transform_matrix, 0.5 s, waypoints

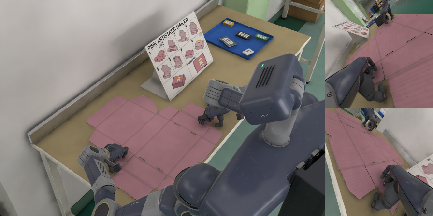R 500 -311 1, 10 11 -99, 66 73 16, 29, tips 16 17 107, 16 78 107, 6 44 75, -10 40 66, -21 39 60. L 588 133 1, 4 -14 -99, -31 94 -15, 29, tips 16 -17 107, 16 -77 107, 6 -44 74, -10 -40 66, -22 -39 59. Base. Camera -245 615 1241, 55 -47 -69, -65 -76 1
right matrix: -0.744 0.660 0.105 0.500 0.668 0.735 0.115 -0.311 -0.001 0.155 -0.988 0.001; gripper: 0.029; thumb: 0.016 0.017 0.107; index: 0.016 0.078 0.107; middle: 0.006 0.044 0.075; ring: -0.010 0.040 0.066; little: -0.021 0.039 0.060
left matrix: -0.950 -0.311 0.043 0.588 -0.314 0.939 -0.144 0.133 0.005 -0.150 -0.989 0.001; gripper: 0.029; thumb: 0.016 -0.017 0.107; index: 0.016 -0.077 0.107; middle: 0.006 -0.044 0.074; ring: -0.010 -0.040 0.066; little: -0.022 -0.039 0.059
base: 0.000 0.000 0.000

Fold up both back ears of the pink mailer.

right matrix: -0.742 0.662 0.109 0.503 0.671 0.732 0.119 -0.304 -0.002 0.162 -0.987 0.000; index: 0.016 0.078 0.108; middle: 0.006 0.044 0.074
left matrix: -0.952 -0.301 0.048 0.582 -0.305 0.940 -0.151 0.126 0.000 -0.158 -0.987 0.000; thumb: 0.015 -0.016 0.107; ring: -0.010 -0.041 0.066; little: -0.021 -0.039 0.060
